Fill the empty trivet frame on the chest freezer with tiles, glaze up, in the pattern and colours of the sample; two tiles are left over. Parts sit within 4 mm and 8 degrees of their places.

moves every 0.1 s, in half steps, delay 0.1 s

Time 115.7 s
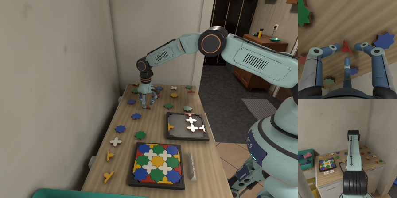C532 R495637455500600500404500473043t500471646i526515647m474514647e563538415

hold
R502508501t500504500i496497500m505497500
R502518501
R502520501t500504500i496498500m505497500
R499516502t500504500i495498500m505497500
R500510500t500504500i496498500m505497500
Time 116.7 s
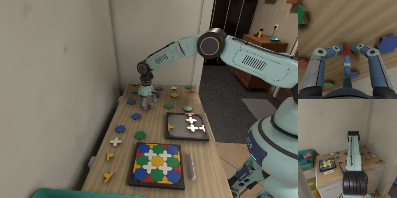C532 R495641455500600500404500473023t500480646i517510647m485509647e562540416

Rt500499500i495498500m501500500
Rt500499500i495498500m499500500
Ri495497500
Rt500503499i497498498m504497498
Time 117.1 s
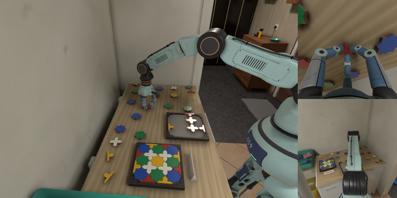C532 R495640455500600500404500473018t500480647i512507647m486508647e562540416

Rt500504498i496498497m507496497
hold
hold
R500484500t500503499m505497498
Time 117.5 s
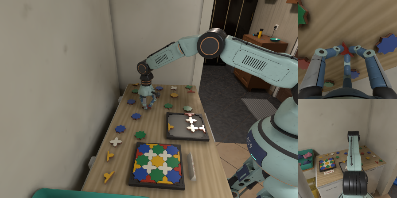C532 R495641455500600500404500473015t500481646i511506646m487507647e562540416

R502466497
R517456475500498500500
R532458449500496500500
R544470431500496500500
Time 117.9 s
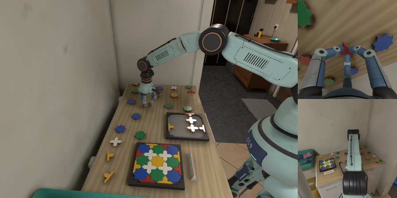C532 R496635453500600500404500472015t500481646i511506646m487507647e564534414

R549488422500496500500t500504499i496498498m506497497
R550496421500496500500m506496497
R551498419498496499500i495498498
R552500422499496497500m506496497
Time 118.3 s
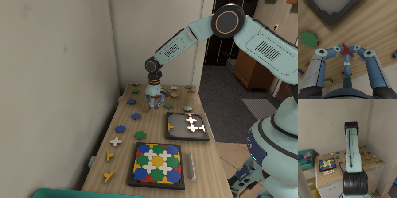C532 R507631437499600501405499469015t500482646i511506646m487507647e569517405

R550500421499494497500
R551500419498494499500
R551500419500496500500
R551500419500496500500
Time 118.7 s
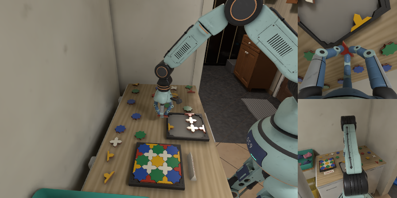C532 R518631419500600500406500465015t500482647i511506646m487507647e574507396

R550498421498496499500
R552500422498496499500
R550502425498496499500
R541502436498496499500
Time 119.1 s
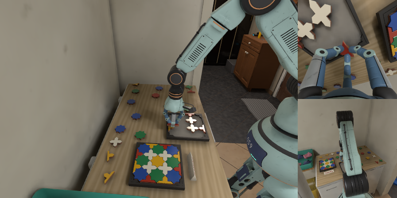C532 R529631402499600501407499463015t500482647i511506646m487507647e579499387

R531504451
R518508473
R505510491
hold
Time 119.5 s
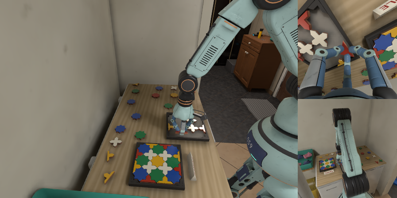C532 R536632391499600500408499461015t500482647i511506646m487507647e582496382

R499502502
hold
hold
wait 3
R500502500503500499500
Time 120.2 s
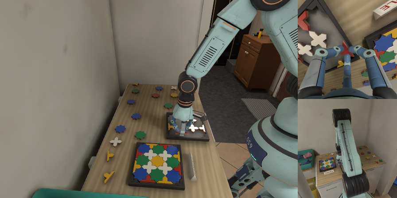C532 R536633391500600500408500461015t500482647i511506646m487507647e581497382

R500504500506502497500
R500506500507504495500
R498506499
R498508499
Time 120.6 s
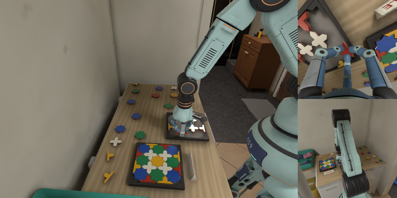C532 R536634391502600503407503462015t500482647i511506646m487507647e580498382

R500508500
R502508501
R500508500
R500508500
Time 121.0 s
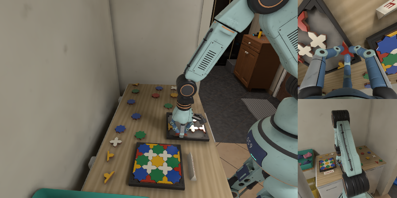C532 R536635391502600504407503463015t500482647i511506646m487507647e579499382

Rt501504498i496499498m507496497
hold
hold
Rt500502499i498499499m503498498
